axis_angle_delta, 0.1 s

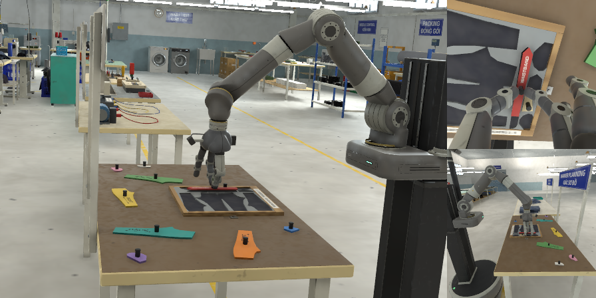R 631 -96 50, 0 -7 -100, 4 -100 7, 9, tips 0 -17 176, 30 95 176, 0 15 178, -30 95 176. Base. Camera 1218 1760 524, -31 -93 -19, -95 30 6

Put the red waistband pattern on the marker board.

position: 0.0 0.0 0.0; rotation: 0.01 -0.02 1.00 0.5; gripper: 0.0; thumb: 0.0 0.6 -0.2; index: 0.0 0.0 0.0; middle: 0.0 -0.8 -0.3; ring: 0.0 0.0 0.0
base: 0.0 0.0 0.0
